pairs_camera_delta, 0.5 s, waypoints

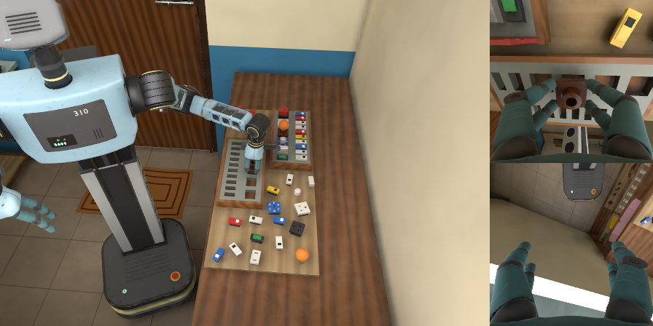R -505 148 803, 0 65 76, 95 -23 20, 112, tips 19 -66 131, 19 66 131, -19 66 131, -19 -66 131. L 28 6 1374, -7 59 81, -9 80 -59, 39, tips 19 28 130, 19 -28 131, -19 -28 131, -19 27 131. Base. Camera 1132, 0 -65 -76

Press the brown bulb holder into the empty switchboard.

R: position x=+0 y=+0 z=+0 index index_x=+0 index_y=+0 index_z=+0 | L: position x=+2 y=+7 z=+5 rotation rx=-1.5 ry=+0.7 rz=-0.6 grip=-15 thumb thumb_x=+0 thumb_y=-24 thumb_z=-9 index index_x=+0 index_y=+41 index_z=-20 middle middle_x=+0 middle_y=+41 middle_z=-20 ring ring_x=+0 ring_y=-39 ring_z=-19 | base forward=+0 left=+0 turn_left=-0.1
